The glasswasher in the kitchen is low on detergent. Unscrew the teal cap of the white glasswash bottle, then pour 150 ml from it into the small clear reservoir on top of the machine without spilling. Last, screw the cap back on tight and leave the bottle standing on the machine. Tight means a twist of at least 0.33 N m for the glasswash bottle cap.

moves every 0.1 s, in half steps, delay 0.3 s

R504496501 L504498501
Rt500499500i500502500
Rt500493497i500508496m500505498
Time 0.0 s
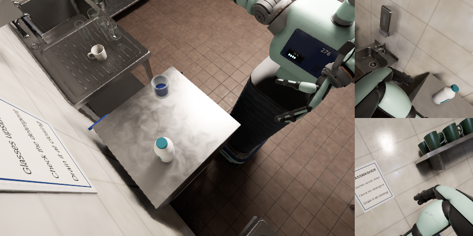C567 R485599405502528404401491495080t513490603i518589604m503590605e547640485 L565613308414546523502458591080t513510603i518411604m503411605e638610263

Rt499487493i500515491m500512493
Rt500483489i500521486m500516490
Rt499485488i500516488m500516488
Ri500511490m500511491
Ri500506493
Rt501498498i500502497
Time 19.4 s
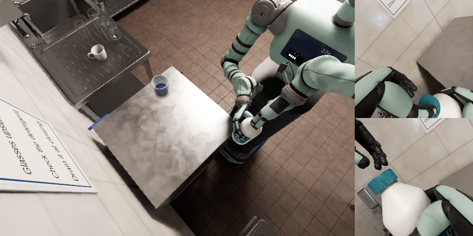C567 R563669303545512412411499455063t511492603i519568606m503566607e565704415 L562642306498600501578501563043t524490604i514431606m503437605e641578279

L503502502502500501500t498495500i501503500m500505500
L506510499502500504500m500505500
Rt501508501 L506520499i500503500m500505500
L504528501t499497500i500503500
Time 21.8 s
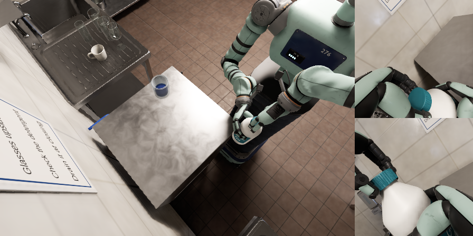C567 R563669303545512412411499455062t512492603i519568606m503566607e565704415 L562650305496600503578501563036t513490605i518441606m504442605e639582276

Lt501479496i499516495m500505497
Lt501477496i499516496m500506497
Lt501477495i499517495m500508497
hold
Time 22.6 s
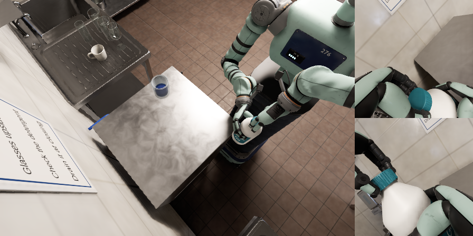C567 R563669303545512411411499455062t512492603i519568606m503566607e565704415 L562650305496600503578501563031t513488605i517443606m503445605e639582276

Rt501508501i498476495 L499496504505402496500t505470492i498520492
L501496503503398495500i499521492m500510496
L503496502502396497500t506469491
L503496502502396497500
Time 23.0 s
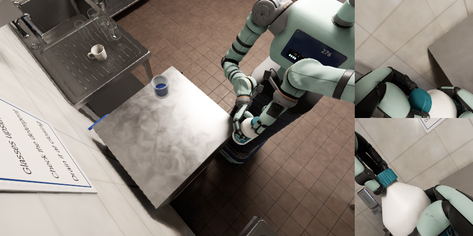C567 R563669303545512412411499455062t512492603i519568606m503566607e565704415 L563650305495600504546499589031t510488604i518444606m503445605e632579283

L504496501504396498500
L504496501504396498500
L504498501505398496500
L503496502504398498500
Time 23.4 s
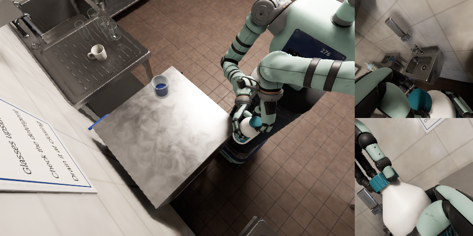C567 R562669304545512412411499455062t514492603i517569605m503566607e565704415 L562650305496600503469496595030t511488604i517444606m503446605e619579295

Rt496508501 L502496501504396498500
L503496499504396498500
L503498499506396499500t507469492
L503498499506396499500
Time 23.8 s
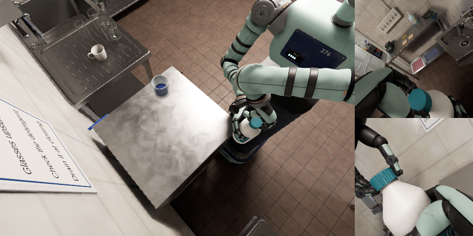C567 R562669304545512412411500454062t515493603i516569605m503566607e564704415 L563650305496600503411495545030t510488604i517444606m502446605e611585298

L504496498506396499500
L502496497504396501500e542552422
Rt495508501 L502496497503396499500
L504496498506394499500
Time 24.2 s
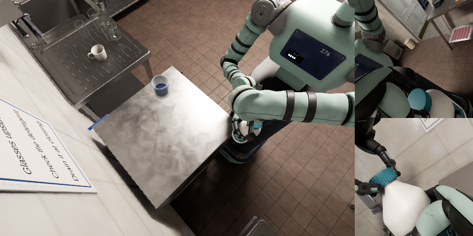C567 R562669303545513412411500454062t515493603i516569605m503566607e564704415 L563650306497600503405498468030t511488605i517444606m502446605e611594289

L503496499504394501500
L502496501504396501500
L502496501506396499500t502470492m501509497
L502494501506396499500
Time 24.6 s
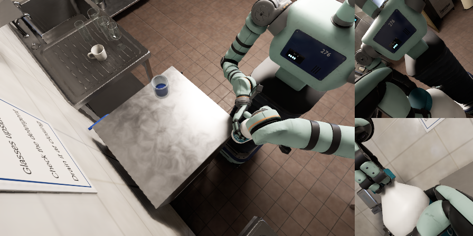C567 R563669303545513412411500454062t513492603i517569605m503566607e564704415 L563650306497600503456501410030t514487605i517443606m502446605e623604273

L502494501506398499500
L502496501506404499500t500470492e560466492
L501494503506418499500
L502486504504452501500
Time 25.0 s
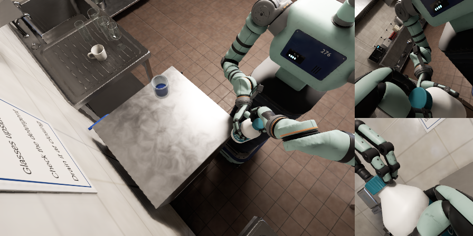C567 R563669303545513412411500454063t511492603i517569605m503566607e565704415 L563649305496600502533503406030t515488605i517443606m503446605e640605264

L502480504
L502470501
Rt500508501 L503462499
L502460501
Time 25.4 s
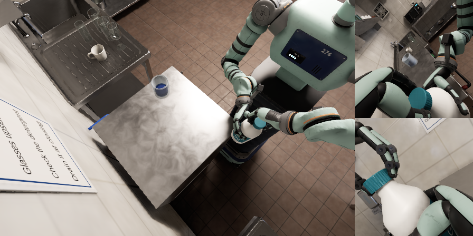C567 R563669303545513412411499455063t510492603i517569605m503566607e565704415 L563648306496600503579505439030t513488605i517443606m503446605e649598264

L503464502
L505478503
hold
L501496503
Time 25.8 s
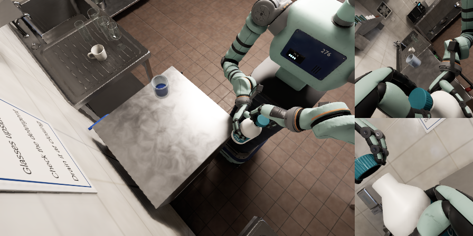C567 R563669303545512412411499455063t511492603i517569605m503566607e565704415 L563641305496600503580505440030t513488605i517443606m503446605e651595264

Rt501508501
R498496503
R487496506
R469496506502502501500 Lt501470491m501509496
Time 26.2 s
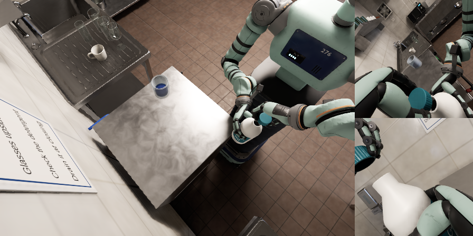C567 R563669303545512412411499455062t511492603i517569605m503566607e565704415 L563639305496600503580505440030t513488605i517443606m503446605e651594265

R439494515
R413492526500504500500
R405488537500506500500e432468544
R410482548503506499500e432462551
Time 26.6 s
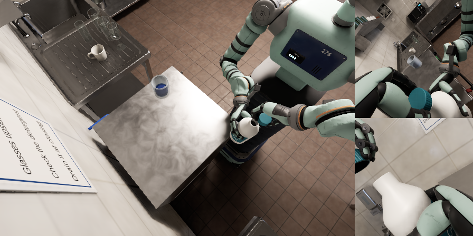C567 R559669304544513411411499455062t513492603i517569605m503566607e562703416 L563639305496600503580505440030t513488605i517443606m503446605e651594265

R418476558508508498500e439456555
R425472565514510497500
R432472572518510498500
R439474577521512497500
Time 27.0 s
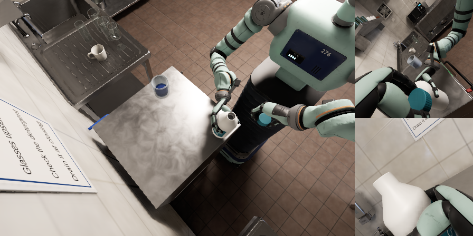C567 R539668311542513410409500458062t513493603i517569605m503566607e548696426 L563639305496600503580505440030t511488604i517444606m503446605e651594265

R441476581524514497500
R444478583527514499500
R448478585530514498500
R449484586530516498500e477406574
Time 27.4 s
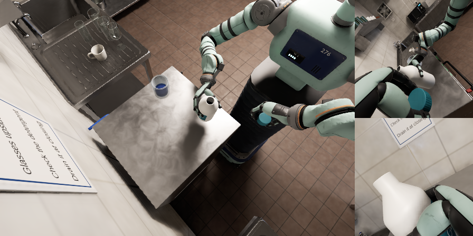C567 R522663327535524409406507466062t513493603i517569605m503566607e537685440 L563639305496600503580505440030t511488604i517444606m503446605e651594265

R449488586531516501500
R450494585532516502500 Lt504470492
R451500583534518503500
R451506583534518506500
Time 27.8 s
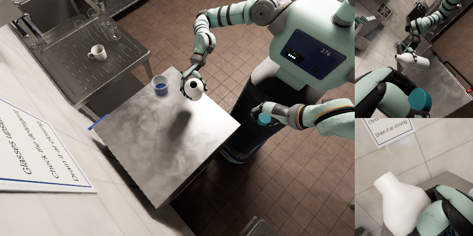C567 R510660346525542413403515479062t513493603i517569605m503566607e531666457 L563639305496600503580505440030t511488604i517444606m503446605e651594265

R448514581534516506500
R445522579533516508500e515462527
R443530575532516510500e514480519
R444536569529516510500e509486511
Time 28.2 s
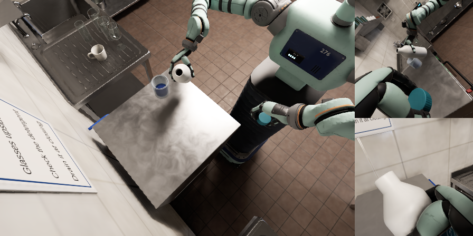C567 R498661365513562423401515495062t513493603i517569605m503566607e532648470 L563639306496600503580505440030t511488604i517444606m503446605e651595265

R448538559527514511500e506496506
R457536550522510510500e503502502
R471526536517508507500e502504501
R484514520511506505500e498500499
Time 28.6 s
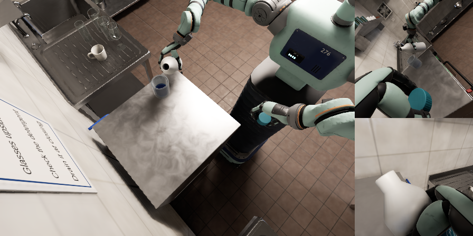C567 R484668381501578437401509509062t513493603i517569605m503566607e536643475 L563639306496600503580505440030t511488604i517444606m503446605e651594265

R494504508
Rt497508501i501476496
hold
Lt505470492
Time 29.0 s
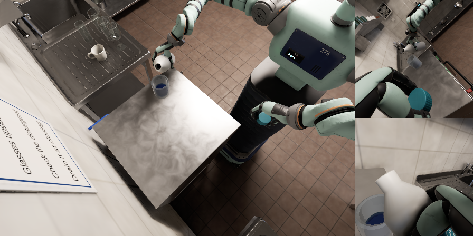C567 R476675389493585447401502515062t513493603i517569605m503566607e536644476 L563639306496600503580505440030t511488604i517444606m503446605e651594265

R503496502 L504498501
hold
R505494503511500498500
R507494504525498495500
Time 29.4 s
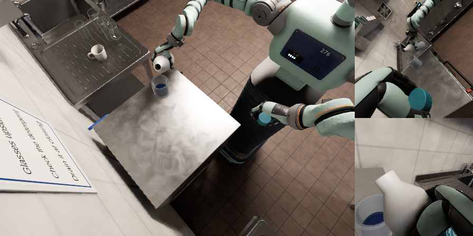C567 R476675390493585447401502516062t512492603i518569605m504566607e536644476 L563639305496600503580505440030t512488604i517444606m503446605e651595265

R507496507533496493500
R506496509537496496500
R506494509538498497500
R507492507538498494500t500508501
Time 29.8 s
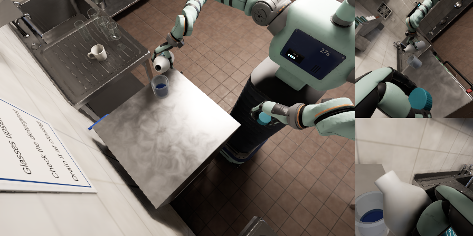C567 R476676391495589455401502516062t512492603i518569605m504566607e534640474 L563639306496600503580505440030t513488605i517444606m503446605e651595265

R506490506532498495500
R505490503524498497500 Lt502469491
R506492502514498497500
Rt501516502i499474494m500483494
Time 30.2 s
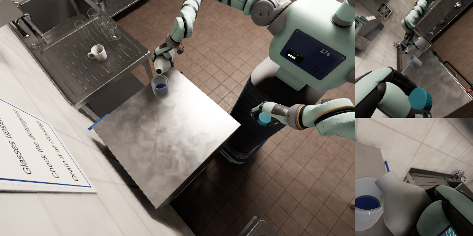C567 R477677393499598481401502514062t512492603i518569605m504566607e529634468 L563639305496600503580505440030t513488605i517444606m503446605e651595265

Rt500526503i498466492m500475493
Rt500528502
hold
hold
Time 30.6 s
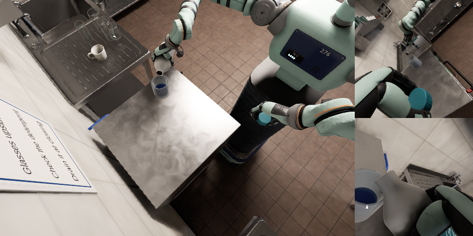C567 R477676394501600492401502513062t514492603i518569605m504566607e526634465 L563639306496600503580505440030t513488604i517444606m503446605e651594265

hold
R506492499
hold
Lt502470492
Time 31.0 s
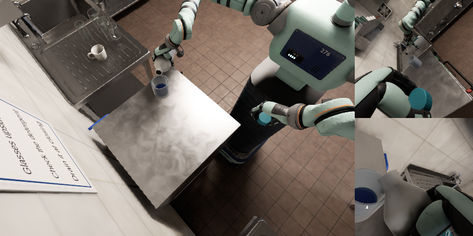C567 R477676394501600492401502513061t515492603i515568606m503565608e526634465 L563639306496600503580505440030t513488604i517444606m503446605e651595265

hold
hold
hold
R506492499511500498500
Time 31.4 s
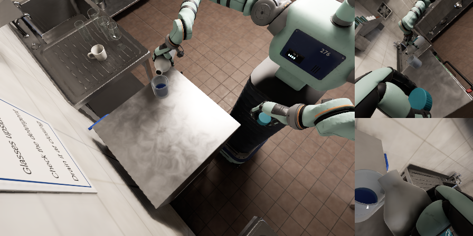C567 R477676394501600492401502513061t515492603i515568606m503565608e526634465 L563639306496600503580505440030t513488604i517444606m503446605e651595265

R504490498518500498500
R503490499513500499500
hold
R504494501
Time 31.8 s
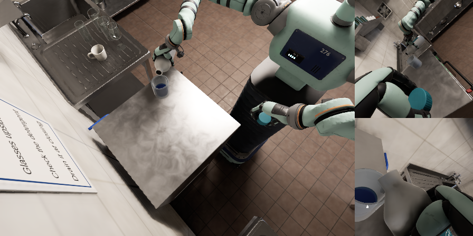C567 R478676394502600495401502513061t515492603i515568606m503564608e525634464 L563639306496600503580505440030t512488604i517444606m503446605e651595265

hold
hold
hold
hold
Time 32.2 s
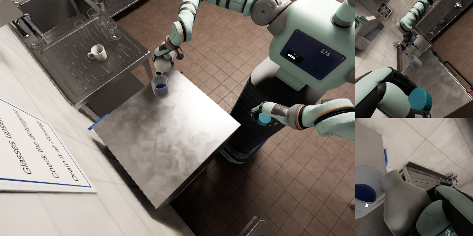C567 R477675394502600500401502513061t516492603i515568606m503564608e524634462 L563639305496600503580505440030t512488604i517444606m503446605e651594265

hold
R503492499507500500500
R503490499513500499500
R506490499509500497500
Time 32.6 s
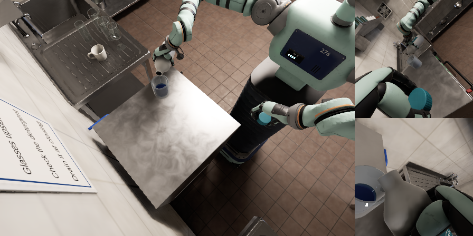C567 R477675394502600500401502513061t516492603i515568606m503564608e524634462 L563639306496600503580505440030t512488604i517444606m503446605e651595265

hold
hold
R504494501502500501500
hold
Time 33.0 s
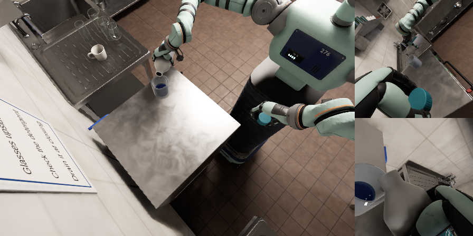C567 R477675394503600506401503513061t516492603i515568606m503564608e523635460 L563639305496600503580505440030t512488604i517444606m503446605e651595265

hold
hold
R503492499503500499500
R503490499508500498500
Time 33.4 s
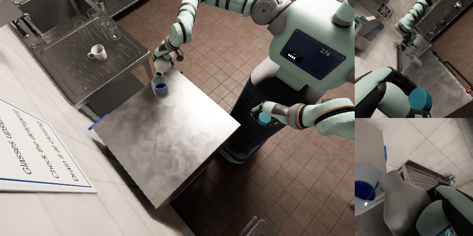C567 R477675394503600506401502513061t516492603i515568606m503564608e523635460 L563639306496600503580505440030t512488604i517444606m503446605e651594265

hold
hold
hold
hold
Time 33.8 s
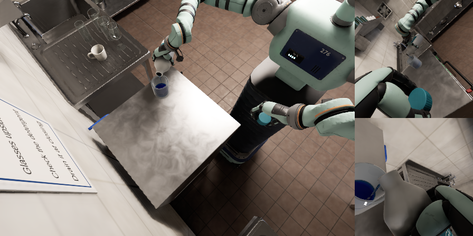C567 R477674394504600509401503513061t516492603i515568606m503564608e522635459 L563639306496600503580505440030t512488604i517444606m503446605e651594265

hold
R504492501504500501500
R504490498507500500500
R504490498506500499500
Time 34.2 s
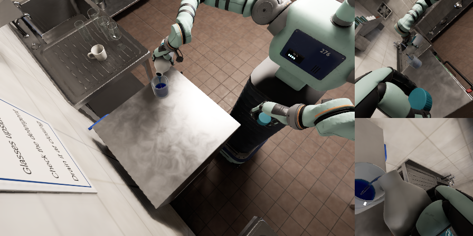C567 R477674394504599510401503513061t516492603i515568606m503564608e522635458 L563639306496600503580505440030t512488604i517444606m503446605e651594265

hold
hold
hold
hold
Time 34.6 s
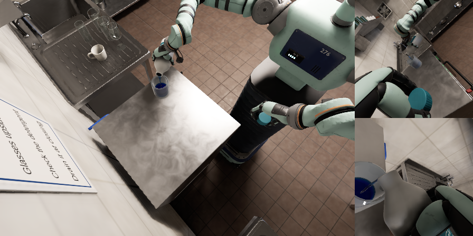C567 R477674394504599513401503513061t516492603i515568606m503564608e521635457 L563639306496600503580505440030t512488604i517444606m503446605e651594265

hold
R503492499503500499500
R504492498506500499500
R504492498
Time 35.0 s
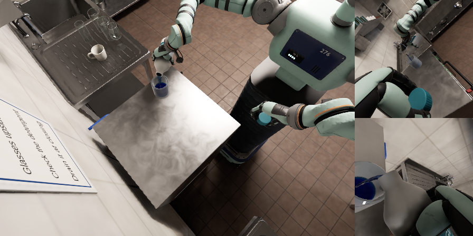C567 R477674394504599513401503513061t516492603i515568606m503564608e521635457 L563639306496600503580505440030t512488604i517444606m503446605e651594265

hold
hold
hold
hold
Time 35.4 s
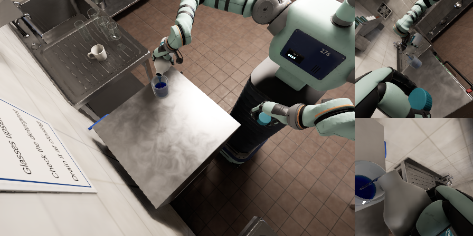C567 R477673394505599515401503514061t516492603i515568606m503564608e521635456 L563639306496600503580505440030t512488604i517444606m503446605e651594265

hold
R504494501503500499500
hold
R504494498
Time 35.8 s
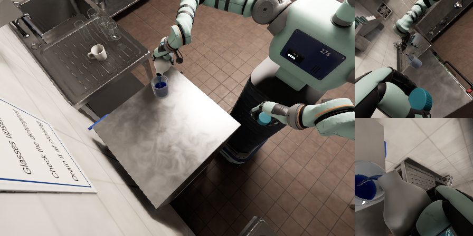C567 R477673394505599515401503513061t516492603i515568606m503564608e521635456 L563639306496600503580505440030t512488604i517444606m503446605e651594265

hold
hold
hold
hold
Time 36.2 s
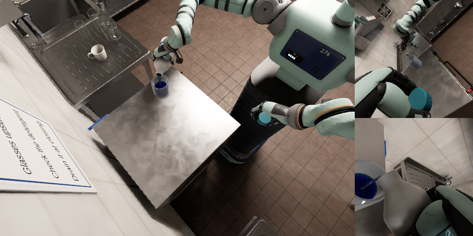C567 R477673394505599516401503514061t516492603i515568606m503564608e520635456 L563639306496600503580505440030t512488604i517444606m503446605e651594265

R504492501503500499500
R503490499504500501500
R503492499504500501500
hold
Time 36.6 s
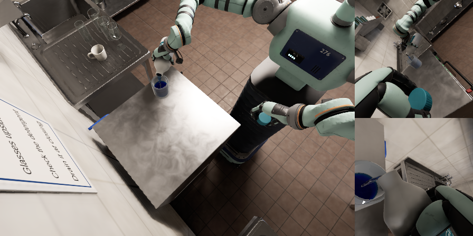C567 R477673394505599516401503514061t516492603i515568606m503564608e520635456 L563639306496600503580505440030t512488604i517444606m503446605e651594265

hold
hold
hold
hold
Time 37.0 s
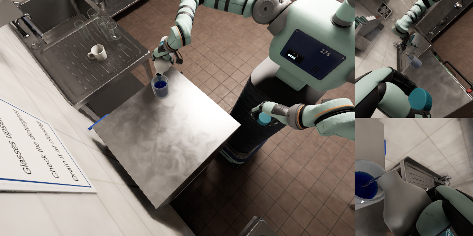C567 R477673394505598518401503514061t516492603i515568606m503564608e520634455 L563639305496600503580505440030t512488604i517444606m503446605e651594265

hold
hold
hold
hold
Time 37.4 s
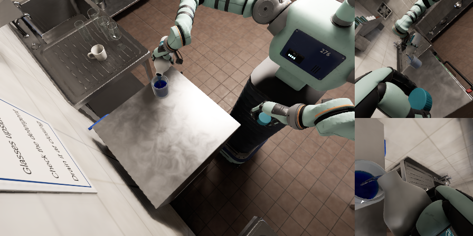C567 R477673394505598518401503514061t516492603i515568606m503564608e520634455 L563639306496600503580505440030t512488604i517444606m503446605e651594265

R504496501497500501500
hold
hold
hold
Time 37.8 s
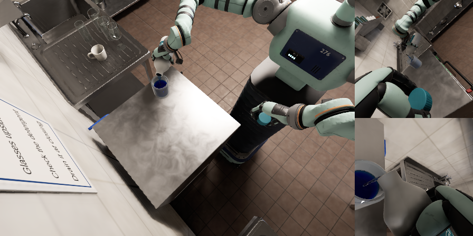C567 R477673394505598518401503514061t516492603i515568606m503564608e520634455 L563639306496600503580505440030t512488604i517444606m503446605e651594265

hold
Lt501470492
hold
R504494498503500499500
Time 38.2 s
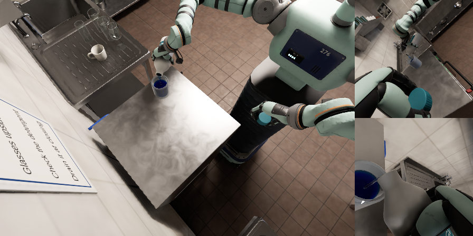C567 R477673394505598517401503514061t516492603i515568606m503564608e520634455 L563639306496600503580505440030t512488604i517444606m503446605e651594265

R504492498506500499500
R503490499
hold
R504494501502500501500
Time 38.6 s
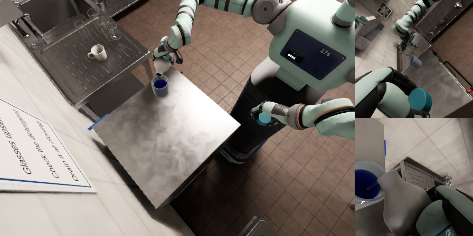C567 R477673394505598518401503514061t516492603i515568606m503564608e520634455 L563639306496600503580505440030t511488604i517444606m503446605e651594265

Lt504470492
hold
hold
hold
